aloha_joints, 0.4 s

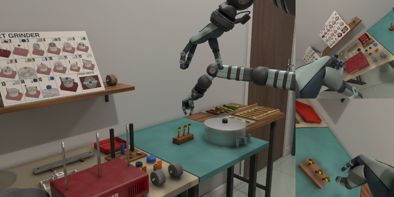R joints 89 41 99 46 60 20 -74, 673 -406 148, -1 -1 -100, 94 -33 -1, 10, tips 13 24 104, 13 55 105, 5 37 62, -8 34 55. L joints 170 40 65 107 85 -31 -29, 403 211 479, 0 0 -100, -100 0 0, 81, tips 13 10 103, 18 -89 104, 3 -89 105, -11 -90 102. Torso joints 737. Base. Camera 160 973 573, 47 -85 -23, -88 -48 -2
[2.960, 0.696, 1.127, 1.869, 1.477, -0.543, -0.500, 1.00, 0.013, 0.010, 0.103, 0.018, -0.089, 0.104, 0.003, -0.089, 0.105, -0.011, -0.090, 0.102, 1.553, 0.712, 1.721, 0.802, 1.052, 0.348, -1.286, 0.12, 0.013, 0.024, 0.104, 0.013, 0.055, 0.105, 0.005, 0.037, 0.062, -0.008, 0.034, 0.055, 0.737, 0.000, 0.000, 0.000]

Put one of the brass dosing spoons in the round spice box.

[2.959, 0.696, 1.127, 1.868, 1.477, -0.543, -0.501, 1.00, 0.013, 0.010, 0.103, 0.018, -0.089, 0.104, 0.003, -0.089, 0.105, -0.011, -0.090, 0.102, 1.537, 0.703, 1.711, 0.785, 1.020, 0.339, -1.296, 0.13, 0.013, 0.023, 0.104, 0.013, 0.056, 0.105, 0.005, 0.037, 0.062, -0.008, 0.034, 0.055, 0.737, 0.000, 0.000, 0.000]
